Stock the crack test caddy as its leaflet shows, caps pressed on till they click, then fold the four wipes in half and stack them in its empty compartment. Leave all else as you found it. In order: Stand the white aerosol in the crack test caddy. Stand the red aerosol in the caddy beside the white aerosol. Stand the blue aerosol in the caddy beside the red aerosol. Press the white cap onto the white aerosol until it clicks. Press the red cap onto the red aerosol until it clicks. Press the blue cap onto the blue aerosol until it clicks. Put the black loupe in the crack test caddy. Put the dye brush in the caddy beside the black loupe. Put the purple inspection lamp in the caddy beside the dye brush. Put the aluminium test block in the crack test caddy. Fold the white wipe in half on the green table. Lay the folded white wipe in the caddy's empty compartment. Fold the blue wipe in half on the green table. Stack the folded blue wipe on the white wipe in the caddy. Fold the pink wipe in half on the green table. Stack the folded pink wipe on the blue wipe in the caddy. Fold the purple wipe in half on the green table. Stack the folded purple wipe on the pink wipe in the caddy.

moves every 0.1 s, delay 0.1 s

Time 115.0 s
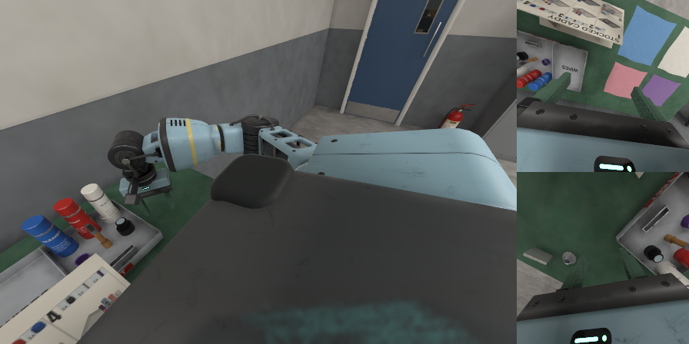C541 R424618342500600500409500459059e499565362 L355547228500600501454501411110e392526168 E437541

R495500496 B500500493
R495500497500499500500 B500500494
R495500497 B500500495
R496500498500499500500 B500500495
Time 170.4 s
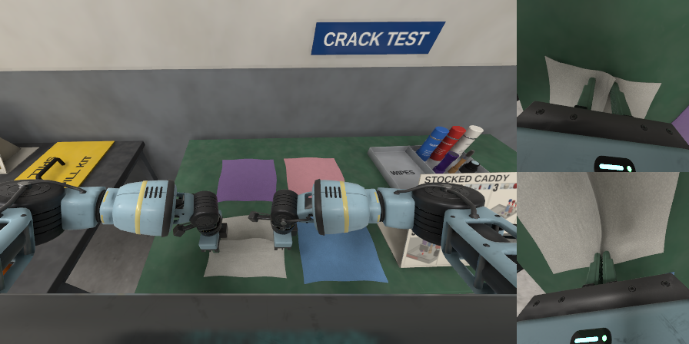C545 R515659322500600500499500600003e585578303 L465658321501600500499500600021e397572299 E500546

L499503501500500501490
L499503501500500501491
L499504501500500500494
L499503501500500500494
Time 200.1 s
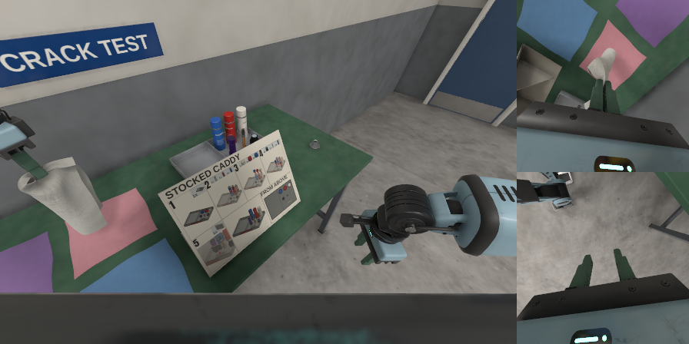C545 R568632304500600501499499600040e633550272 L375579328500600500410500543003e356545256 E500546

B544462440
B543463441
B540465445
B537469450
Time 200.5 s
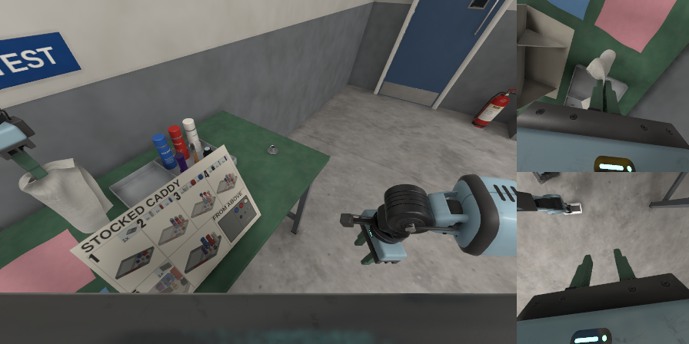C545 R568632303500600501499499600040e633550271 L375579328500600500410500543003e356545255 E500546

B532474457
B526479465
B519484473
B512490483
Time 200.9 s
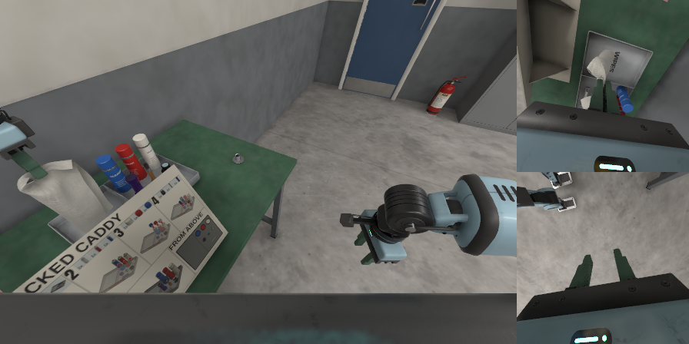C545 R567632303500600500499500600040e633550271 L375579328500600500410500543003e356545255 E500546

B505496493
hold
hold
hold
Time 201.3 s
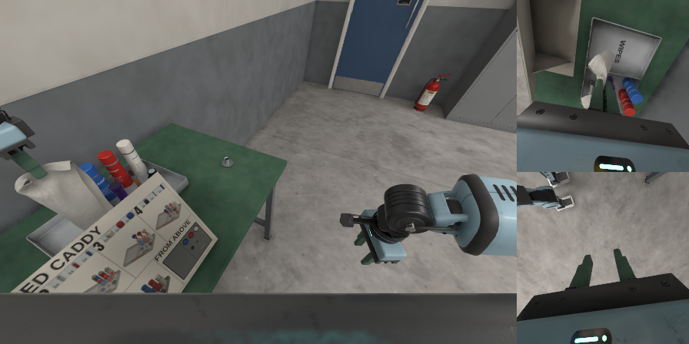C545 R567632304500600500499500600040e633550272 L375579328500600500410500543003e356545256 E500546

hold
hold
hold
hold
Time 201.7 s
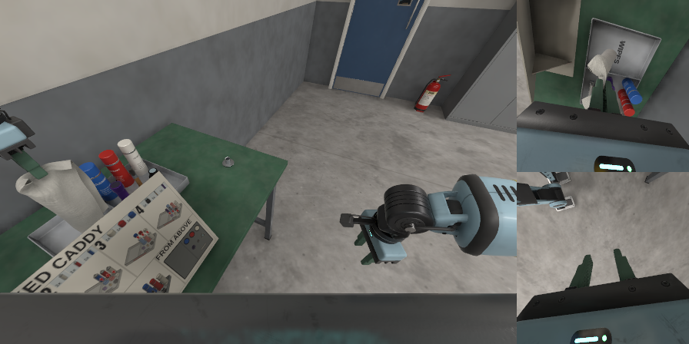C545 R568632304500600501499499600040e633550272 L375579328500600500410500543003e356545256 E500546

hold
hold
hold
hold
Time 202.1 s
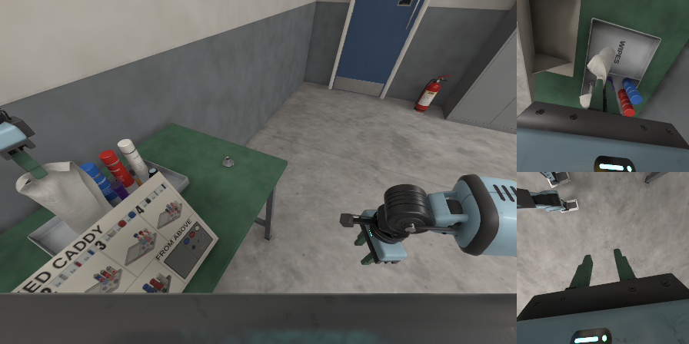C545 R568632304500600501499499600040e633550272 L375579328500600500410500543003e356545256 E500546

hold
hold
hold
hold
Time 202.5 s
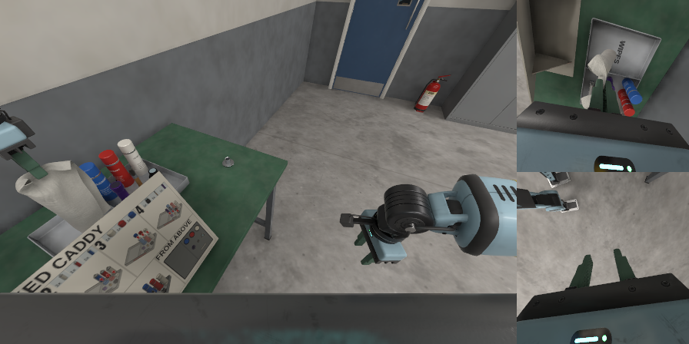C545 R568632304500600501499499600040e633550272 L375579328500600500410500543003e356545256 E500546

hold
hold
hold
hold
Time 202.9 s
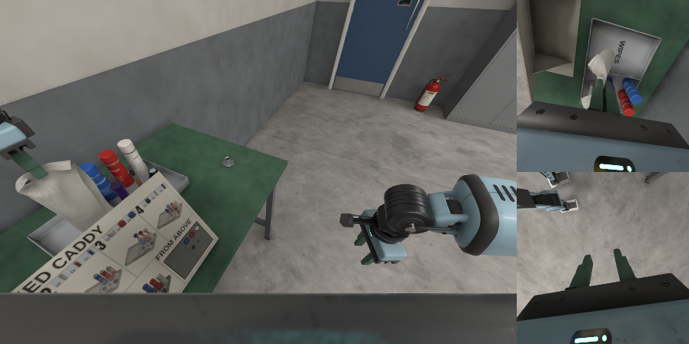C545 R568632304500600501499499600040e633550272 L375579328500600500410500543003e356545256 E500546

hold
hold
hold
hold
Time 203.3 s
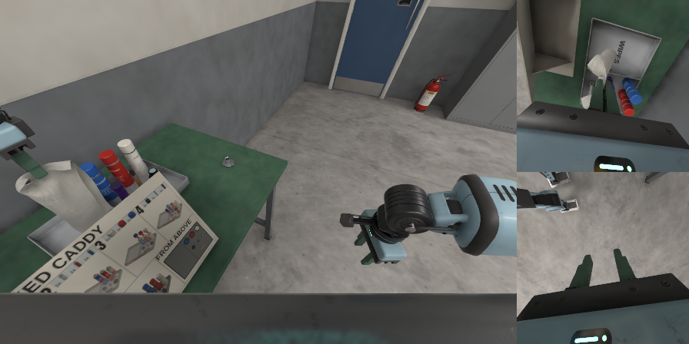C545 R568632304500600501499499600040e633550272 L375579328500600500410500543003e356545256 E500546

hold
hold
hold
hold
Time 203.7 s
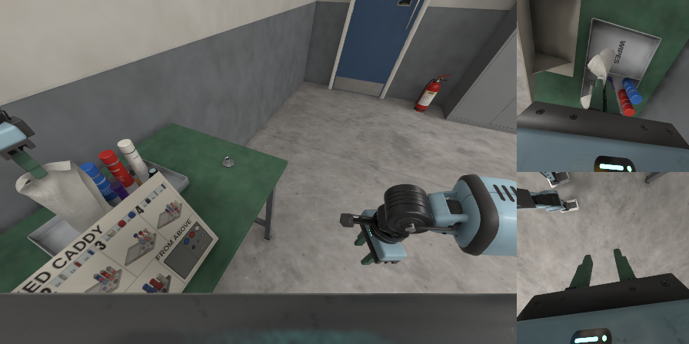C545 R568632304500600501499499600040e633550272 L375579328500600500410500543003e356545256 E500546

hold
hold
hold
hold
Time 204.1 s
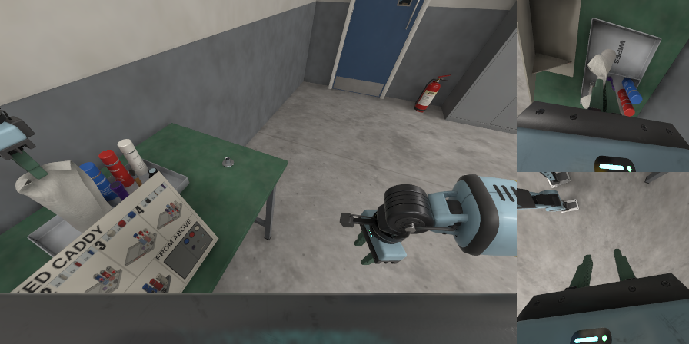C545 R568632304500600501499499600040e633550272 L375579328500600500410500543003e356545256 E500546

hold
hold
hold
hold
hold
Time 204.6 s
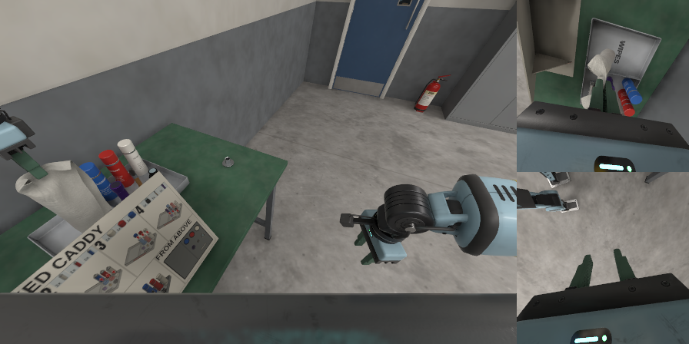C545 R568632304500600501499499600040e633550272 L375579328500600500410500543003e356545256 E500546

hold
hold
hold
L494501502
L487503503501500501500
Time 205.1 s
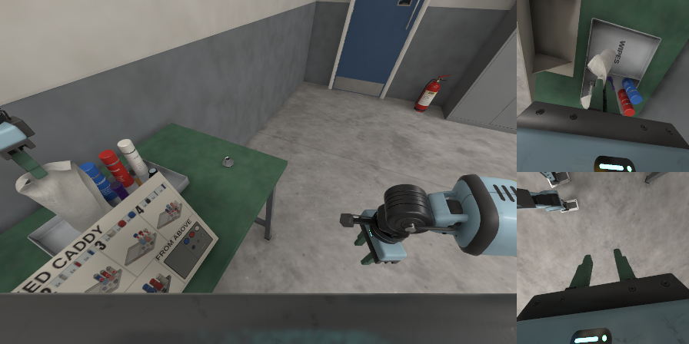C545 R568632304500600501499499600040e633550272 L375579328500600500410500543003e356545256 E500546

L477505506501500502500
L469506508501500503500
L464506509501500503500
L462507509502500503500
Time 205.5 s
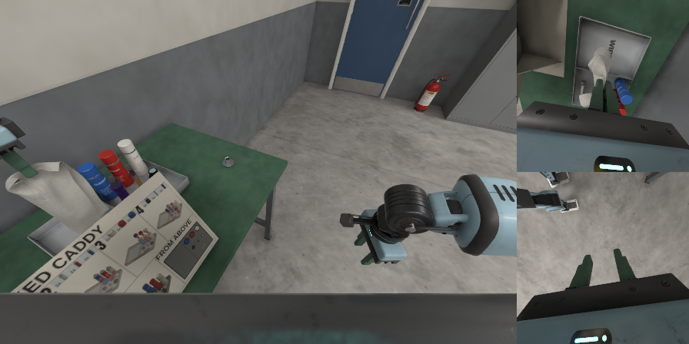C545 R568632304500600501499499600040e633550272 L364582331497600501410497543003e356546256 E500546

L462508510502500504500
L464509510502500504500
L469511510501500503500
L475512508501500502500
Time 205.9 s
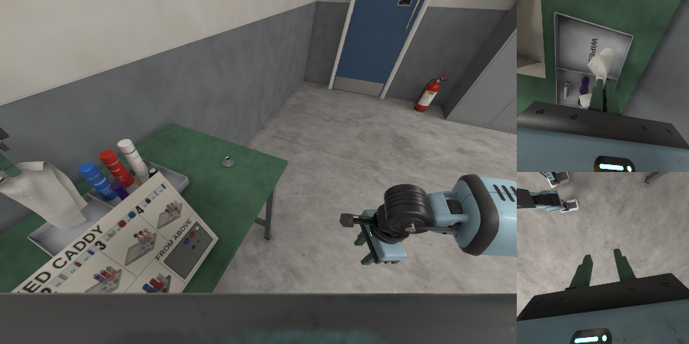C545 R568632304500600501499499600040e633550272 L349585335493600504410492542003e357546257 E500546

L480513507501500502500
L482514507
L484516507
L485517507501500501500
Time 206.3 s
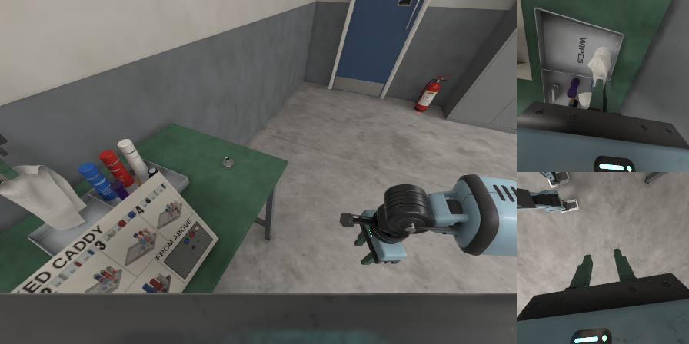C545 R568632304500600501499499600040e633550272 L339591339491599504410490542003e358548260 E500546

L488514506
L491510504
L495505502500500501500
L498502501
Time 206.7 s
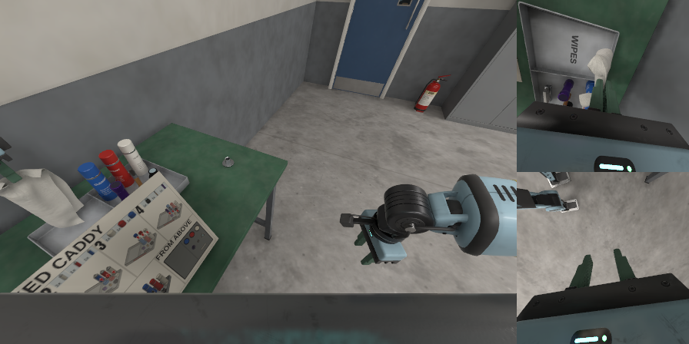C545 R568632304500600501499499600040e633550272 L334597341490599505410489542003e359550263 E500546

hold
hold
hold
hold
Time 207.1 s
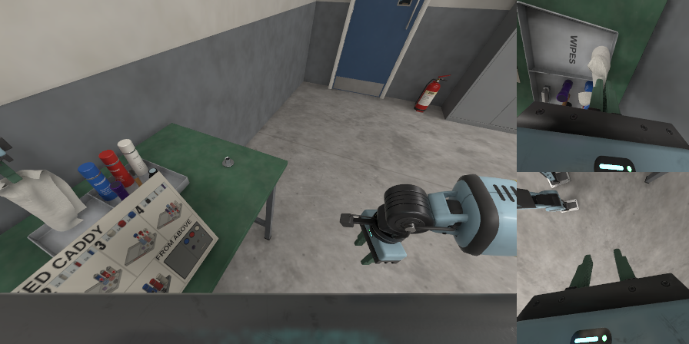C545 R568632304500600501499499600040e633550272 L334597341489599505410488542003e359550264 E500546

hold
hold
hold
hold
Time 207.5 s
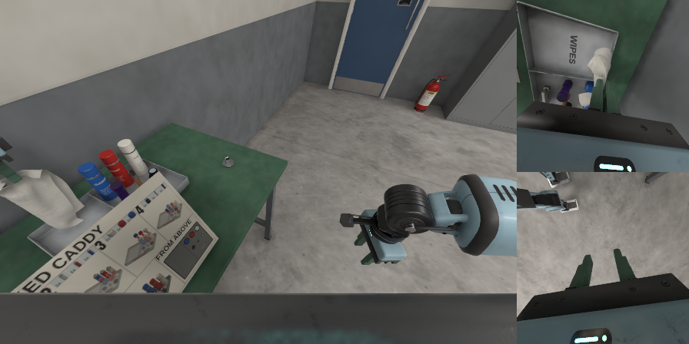C545 R568632304500600501499499600040e633550272 L334597341489599505410488542003e359550264 E500546

hold
hold
hold
hold
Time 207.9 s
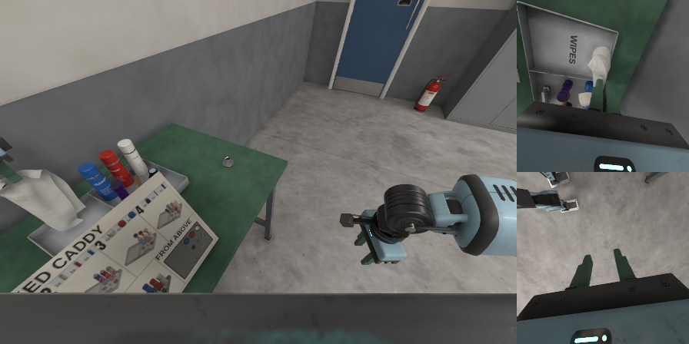C545 R568632304500600501499499600040e633550272 L334597341489599505410488542003e359550263 E500546

hold
hold
hold
hold
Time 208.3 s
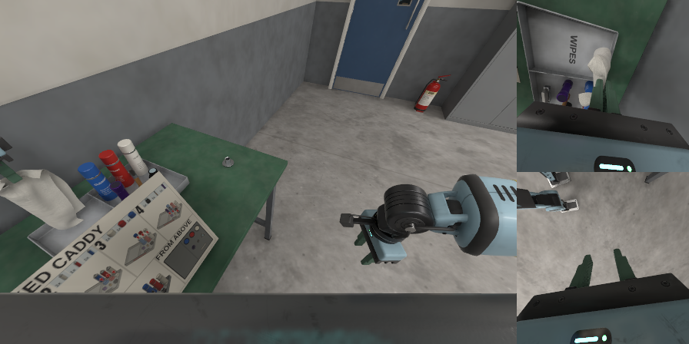C545 R568632304500600501499499600040e633550272 L334597341489599505410488542003e359550263 E500546

hold
hold
hold
hold
hold
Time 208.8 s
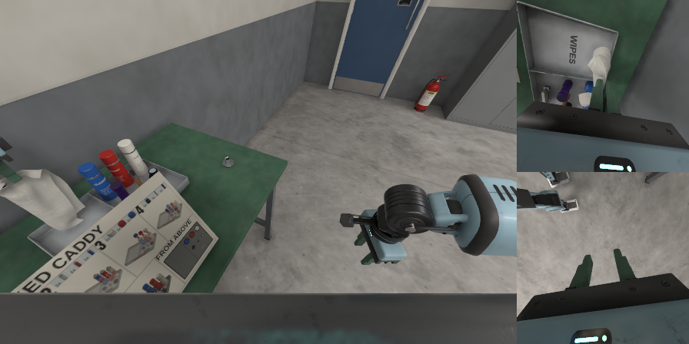C545 R568632304500600501499499600040e633550272 L334597341489599505410488542003e359550263 E500546

hold
L505504498
L511510495
L515514493500500499500
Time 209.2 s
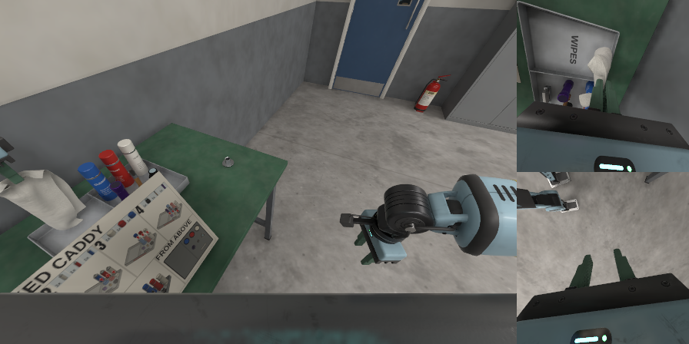C545 R568632304500600501499499600040e633550272 L335598340489599505410488542003e359550263 E500546

L517517491
L519518491499501499500
L519518491499501499500
L518517492500500498500
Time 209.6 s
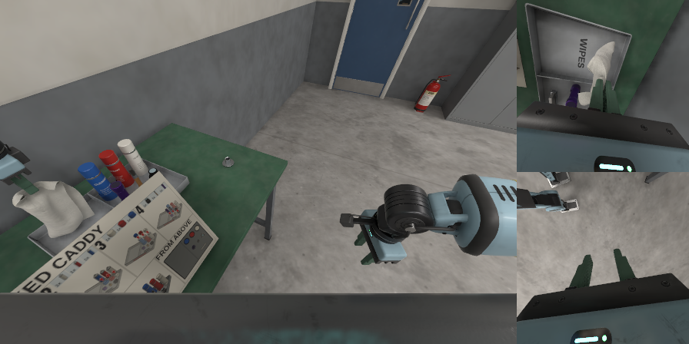C545 R568632304500600501499499600040e633550272 L343606337490599504410489543003e357552258 E500546

L518518491
L518518491499500499500
L518518492499500499500e498499495
L517519492
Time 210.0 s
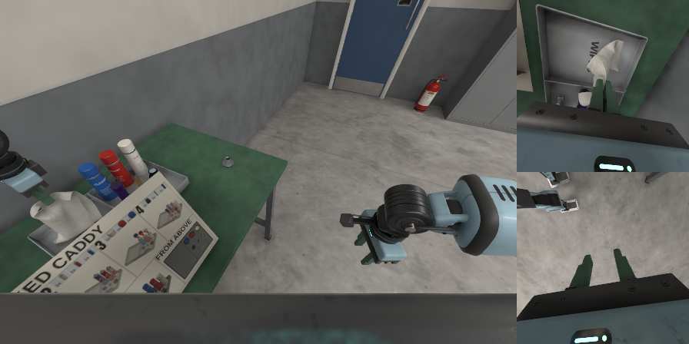C545 R568632304500600501499499600040e633550272 L351613333492600504410491543003e356553254 E500546

L517519492500500498500
L517520492
L517520492499500498500
L516520492
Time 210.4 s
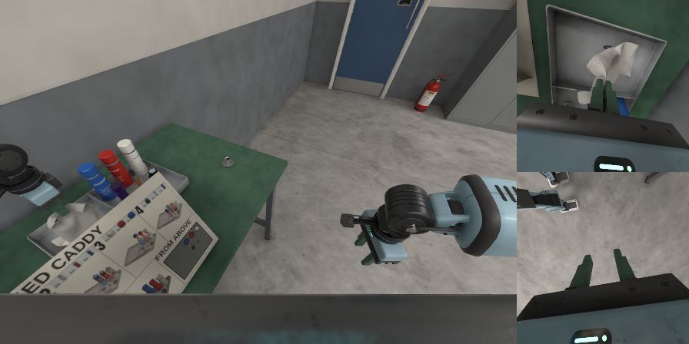C545 R568631303500600501499499600040e633550272 L358622329494600503410493542003e355553251 E500546

L516520493
L516521493499500498500
L515521492
L514520493
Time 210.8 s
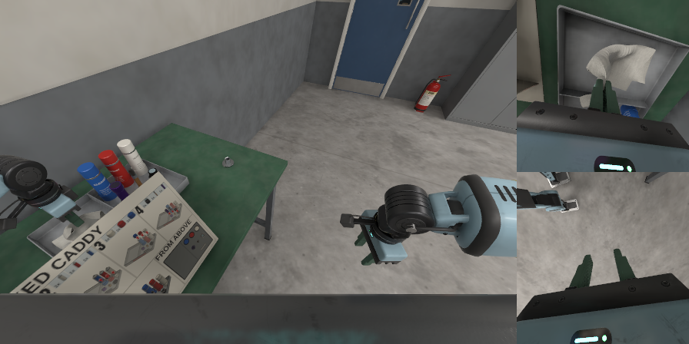C545 R568632303500600501499499600040e633550272 L365631326497600502409496542003e355555251 E500546

L513520494500500499500
L513520495
L512519495499501499500
L511519495
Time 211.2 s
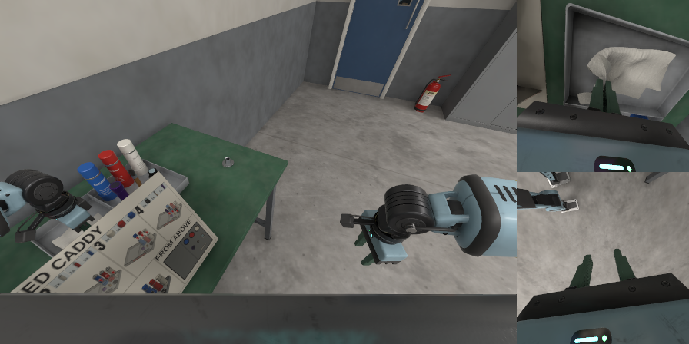C545 R568632303500600501499499600040e633550272 L371639323498600501409497542003e356557252 E500546

L509519495500500499500
L509519495
L510519495500500499500
L509517496
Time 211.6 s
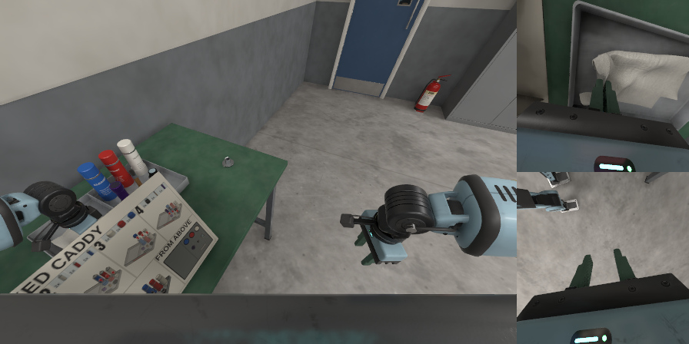C545 R568632303500600501499499600040e633550272 L375648321499600501410499543003e357560253 E500546

L507514497499500499500
L504508498
hold
hold
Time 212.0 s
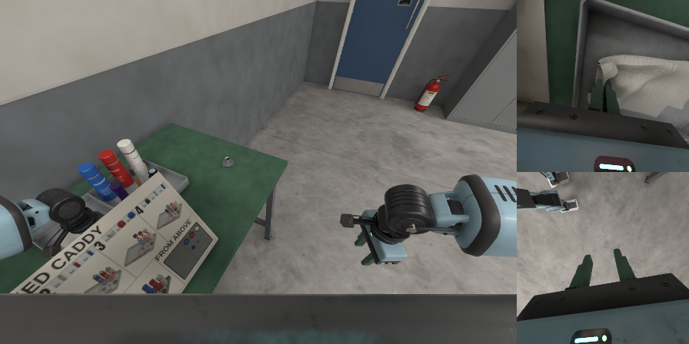C545 R568632303500600501499499600040e633550272 L378652320500600500410500543003e357562254 E500546

L500501500
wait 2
L496494502
L492487504501500501500
L487477506501500502500
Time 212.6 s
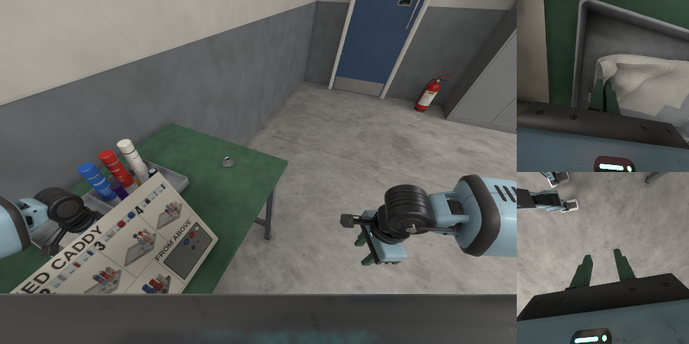C545 R568632303500600501499499600040e633550272 L377651320500600500410500543003e357562254 E500546

L484470508501500503500
L481466509502500503500
L481466509501500503500
L481465509501500502500
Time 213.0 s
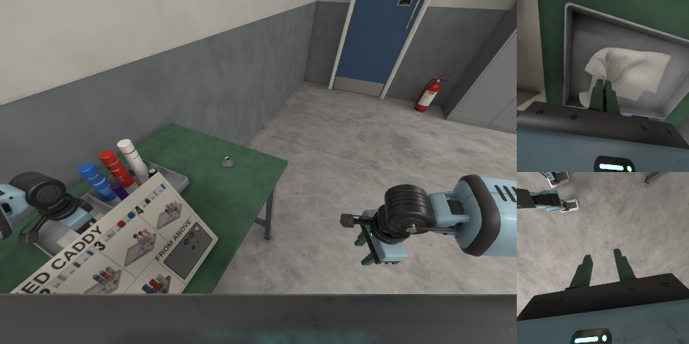C545 R568632303500600501499499600040e633550272 L371640323496600502410496543003e356558251 E500546

L481465509501500502500
L480465509501500503500
L481465510501500503500e499489500
L481466510501500503500
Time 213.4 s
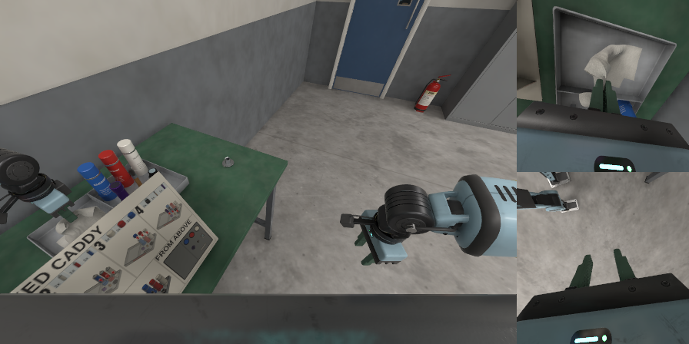C545 R568632303500600501499499600040e633550272 L361623328492600504410491543003e355554250 E500546

L481466509502500503500
L480467509502500503500
L478467510501500503500
L476468512502500505500
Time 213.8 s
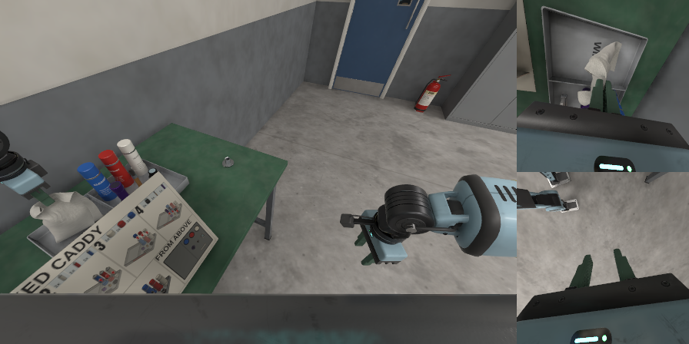C545 R568632303500600501499499600040e633550272 L352608332488599506410486542003e355550250 E500546

L474471513503500506500
L472472513503500507500
L471473514503500507500
L470474515503500507500
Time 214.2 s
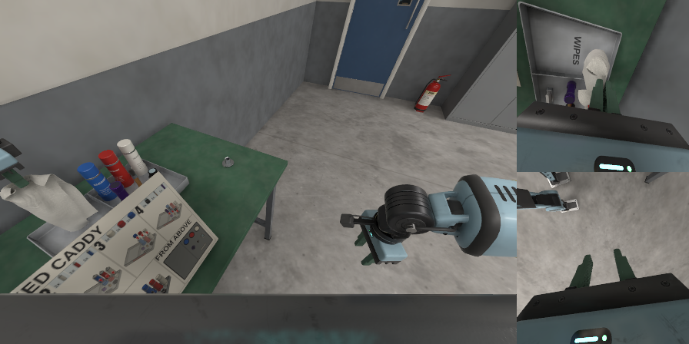C545 R568632303500600501499499600040e633550272 L341595337479597510412477542003e355549254 E500546

L470477514503499508500
L471481514504500508500
L473486513504500508500
L474493512504500508500
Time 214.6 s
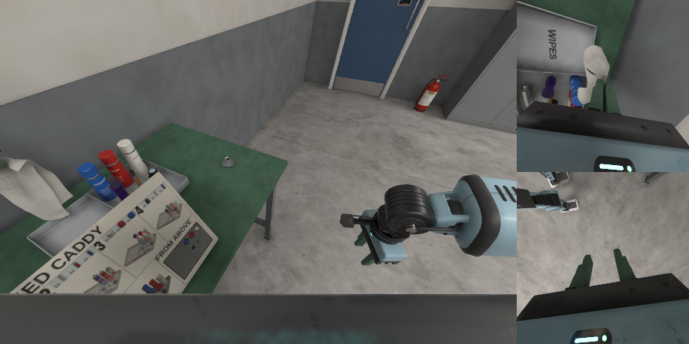C545 R568632303500600501499499600040e633550272 L328586343469594515415466540003e357547259 E500546

L474499512504500508500
L477504511503500508500
L482509509503500507500
L489513505
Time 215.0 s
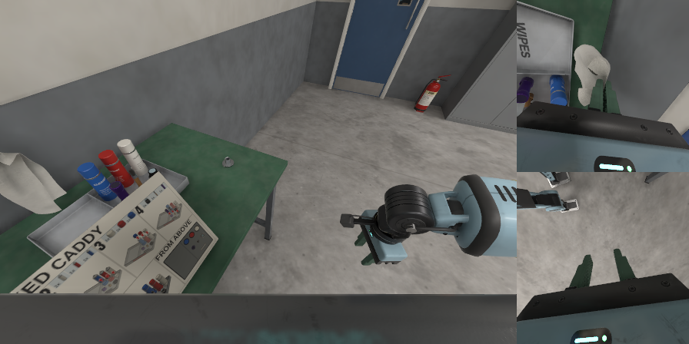C545 R568632303500600501499499600040e633550272 L318586348459589519420454538003e359548263 E500546

L495516502e501501500
L498517501
L499517501
L500518501
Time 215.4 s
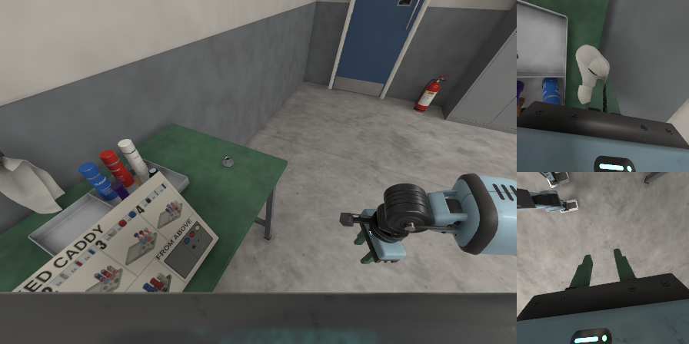C545 R568632304500600501499499600040e633550272 L315593350457588521420452537003e359549264 E500546

L499513500
L499507500
hold
hold
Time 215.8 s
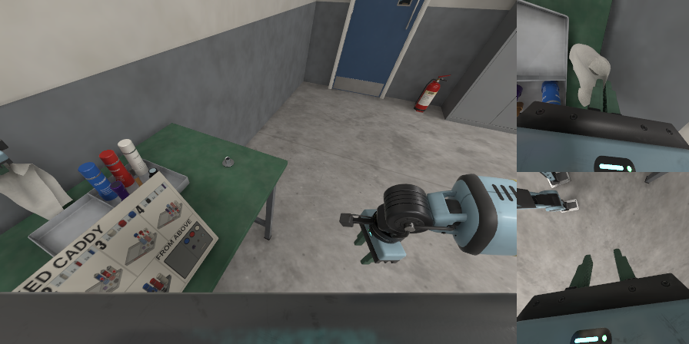C545 R568632304500600501499499600040e633550272 L315598350457588520420452537003e360551264 E500546

hold
L500500500
hold
hold
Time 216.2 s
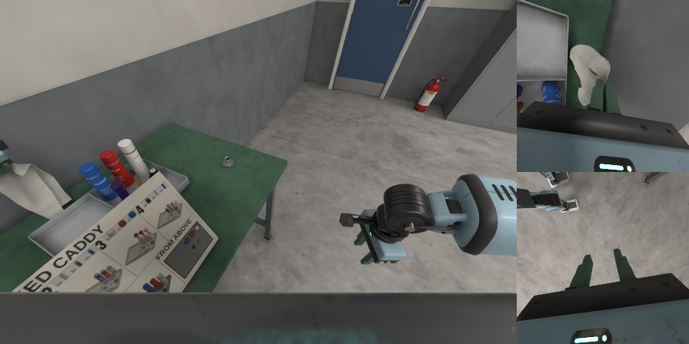C545 R568632304500600501499499600040e633550272 L315598350457588520420452537003e360551264 E500546

hold
hold
hold
hold
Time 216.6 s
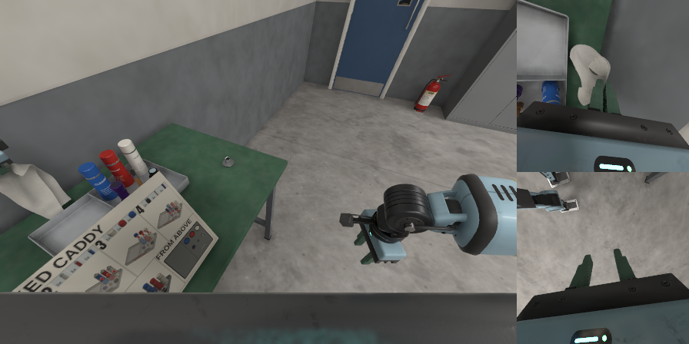C545 R568632304500600501499499600040e633550272 L315598350457588520420452537003e360551264 E500546

hold
hold
hold
hold
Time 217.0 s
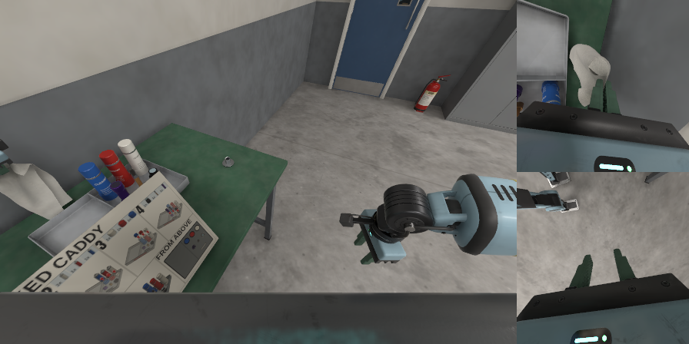C545 R568632304500600501499499600040e633550272 L315598350457588520420452537003e360551264 E500546

hold
hold
hold
hold
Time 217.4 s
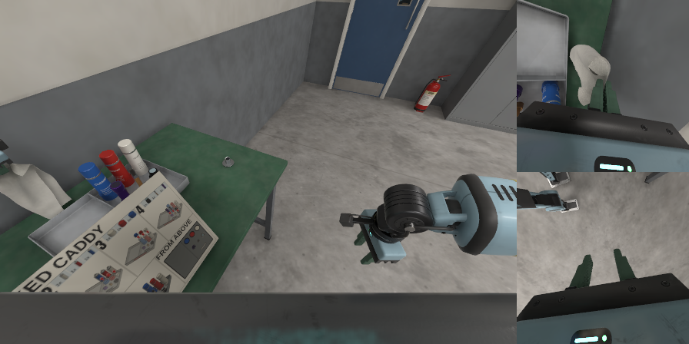C545 R568632304500600501499499600040e633550272 L315598350457588520420452537003e360551264 E500546

hold
hold
L506504497500500499500
L513508494499500498500
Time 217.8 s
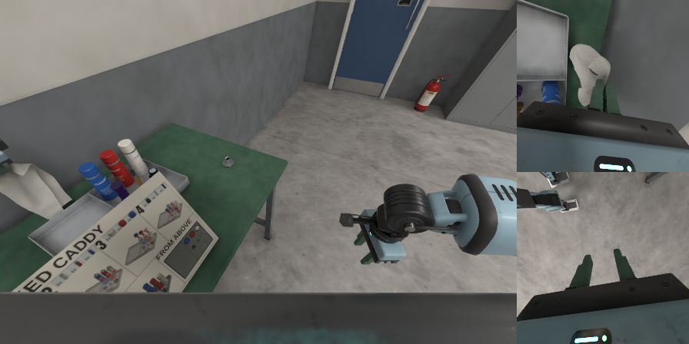C545 R568632304500600501499499600040e633550272 L315598350457588521420452537003e360551264 E500546

L518513491498500497500
L522516490498500496500
L524517489498500495500
L525517488497500495500
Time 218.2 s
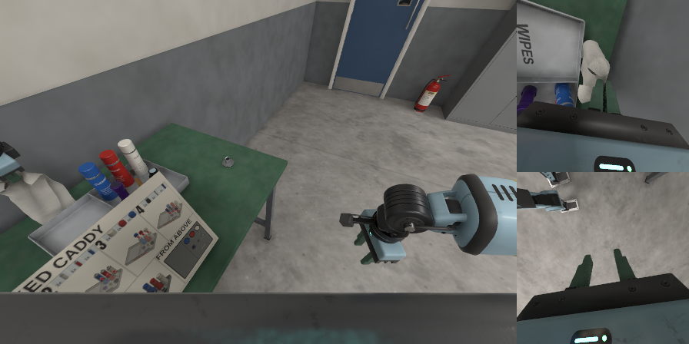C545 R568632304500600501499499600040e633550272 L324604346462590518418457538003e358552260 E500546

L524517488497500495500
L524518489498500495500
L523518489498500495500
L524518489497500494500
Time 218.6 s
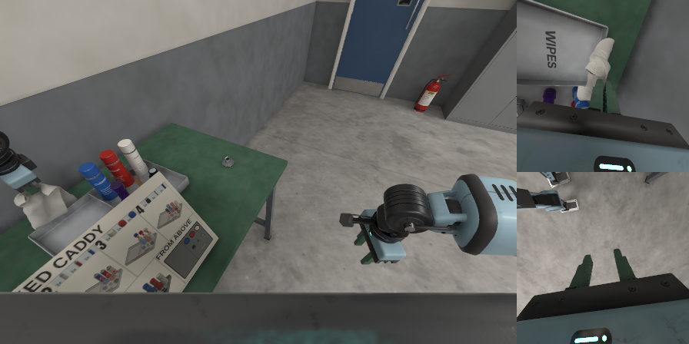C545 R568632304500600501499499600040e633550272 L333611342467593515416464539003e356553256 E500546

L524518489497500494500
L523519489498500494500
L523519489498500495500
L523519489497500495500
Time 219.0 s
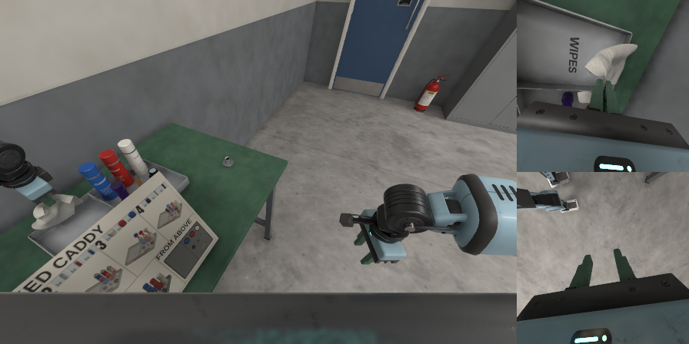C545 R568632304500600501499499600040e633550272 L344620336476596512413473541003e356554254 E500546

L523519489497500494500
L523519490498500494500
L521519490498500495500
L519518490498501495500
